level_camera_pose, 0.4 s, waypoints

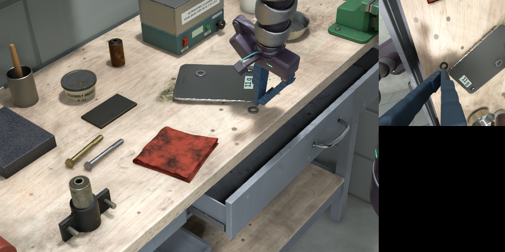R 136 906 1270, -6 97 24, -75 -20 63, 0. Camera 940, -3 61 79, 100 5 0
R534727568494597524425480563000

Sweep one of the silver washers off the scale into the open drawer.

R534728568499596528447475581000
